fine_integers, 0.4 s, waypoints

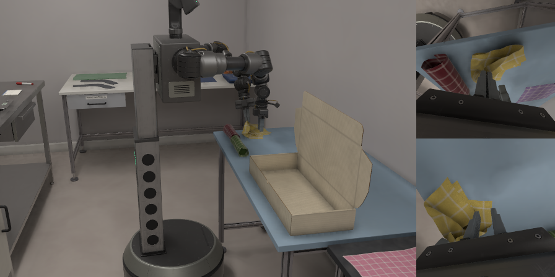R 510 63 57, 0 0 -100, -5 -100 0, 25. L 471 175 72, 6 -38 -92, 91 -37 21, 2. Base. Camera -221 -1989 776, 20 92 -34, 98 -21 -1
50969,6316,5703,31402,-819,14,2458,47073,17547,7187,23252,15099,-2301,166,0,0,0

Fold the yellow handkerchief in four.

51064,6432,4610,31373,-1787,28,2458,47065,17509,7210,23263,15086,-2300,0,18,0,-3
